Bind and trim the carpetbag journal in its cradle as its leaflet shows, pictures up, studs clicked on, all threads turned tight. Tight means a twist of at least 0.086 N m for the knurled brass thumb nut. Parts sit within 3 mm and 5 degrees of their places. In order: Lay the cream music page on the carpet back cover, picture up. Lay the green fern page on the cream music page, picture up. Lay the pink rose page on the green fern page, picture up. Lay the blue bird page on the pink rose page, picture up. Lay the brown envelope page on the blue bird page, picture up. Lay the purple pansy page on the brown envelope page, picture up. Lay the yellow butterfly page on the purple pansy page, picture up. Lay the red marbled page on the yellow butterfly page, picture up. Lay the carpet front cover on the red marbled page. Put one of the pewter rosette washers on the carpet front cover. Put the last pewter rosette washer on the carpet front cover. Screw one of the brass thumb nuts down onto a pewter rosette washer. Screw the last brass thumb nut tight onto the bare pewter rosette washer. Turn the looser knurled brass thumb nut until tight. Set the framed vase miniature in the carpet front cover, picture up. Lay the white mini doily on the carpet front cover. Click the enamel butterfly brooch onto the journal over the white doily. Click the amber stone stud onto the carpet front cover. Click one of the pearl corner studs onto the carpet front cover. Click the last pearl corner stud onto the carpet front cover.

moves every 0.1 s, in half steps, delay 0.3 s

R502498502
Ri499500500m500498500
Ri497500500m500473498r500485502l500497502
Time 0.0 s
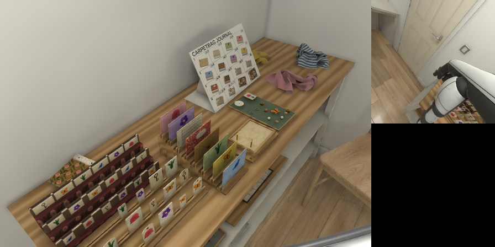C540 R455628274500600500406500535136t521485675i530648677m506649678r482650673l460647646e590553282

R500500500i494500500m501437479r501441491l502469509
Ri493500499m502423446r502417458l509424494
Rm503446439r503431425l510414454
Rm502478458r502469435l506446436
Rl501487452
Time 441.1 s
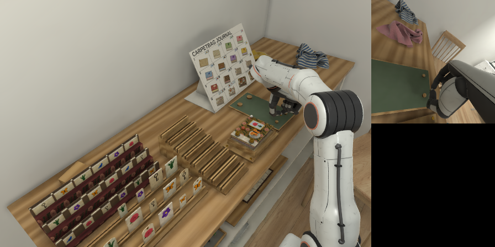C540 R596691489499600499594501534000t524553654i526579656m509564589r485561579l469560572e578599374

R465498444500462500500
R478506462500474500500
R486506479500484502500
R493504489
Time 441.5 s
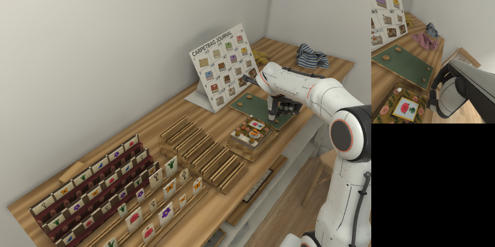C540 R586684474500600500572500570000t524553654i526579656m509564589r485561579l469560572e581591349

hold
hold
hold
hold
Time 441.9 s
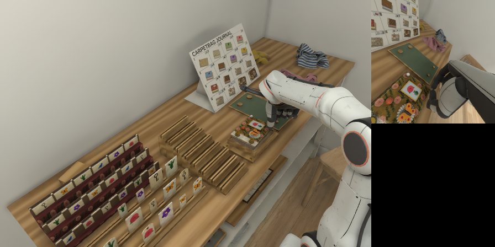C540 R582685468500600501561499579000t524553654i526579656m509564589r485561579l469560572e582590341

hold
R502500500
hold
hold
hold
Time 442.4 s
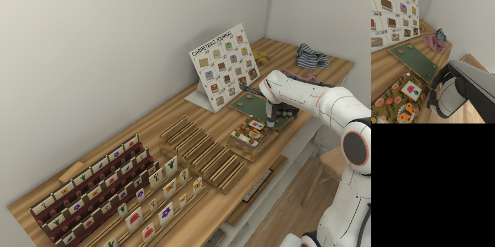C540 R582685468500600500561500579000t524553654i526579656m509564589r485561579l469560572e582590341

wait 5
R498502502
R495506506
R495508510
R495510510
R495508506
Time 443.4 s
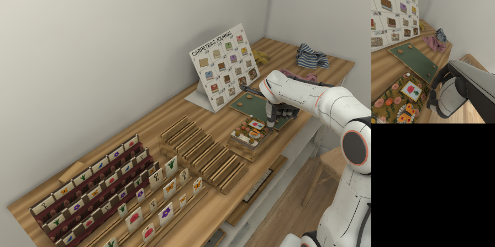C540 R582686468500600500561500579000t524553654i526579656m509564589r485561579l469560572e582590342

R496506502
R498504500
hold
R502500500
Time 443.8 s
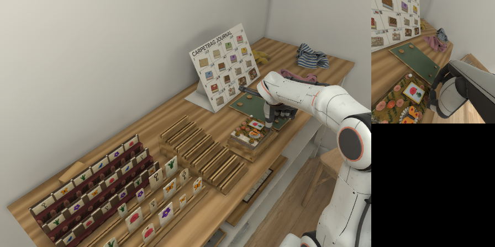C540 R581688470500600500561500579000t524553654i526579656m509564589r485561579l469560572e582590344

R502500500
R500502500
R498502498
hold
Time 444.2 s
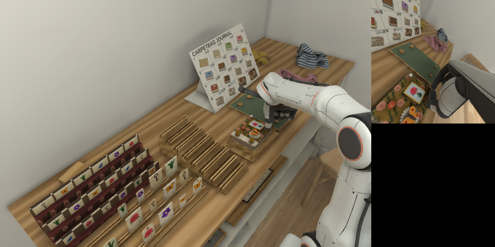C540 R581689470500600500561500579000t524553654i526579656m509564589r485561579l469560572e582590345

hold
R500500498t503511495i501490495
R502500498
R502500498
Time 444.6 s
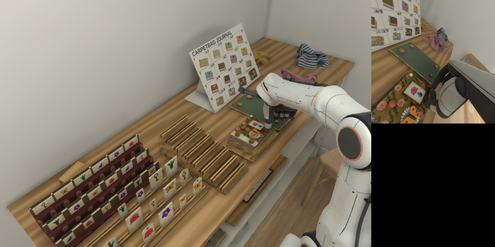C540 R581689470500600500561500579000t524553654i526579656m509564589r485561579l469560572e582590345

R500500500
R498502500
hold
hold
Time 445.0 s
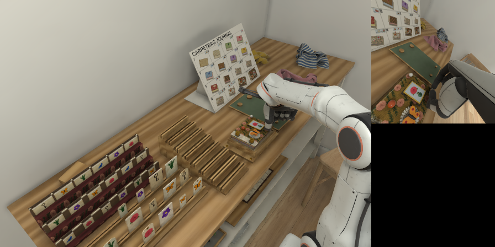C540 R581690470500600500561500579000t525553654i526579657m509564589r485561579l469560572e582590345

hold
R500502498t503514493i503487493
R500504498t503515493
R500508500t503516492i503486492
R500514500i502485492
R500522498
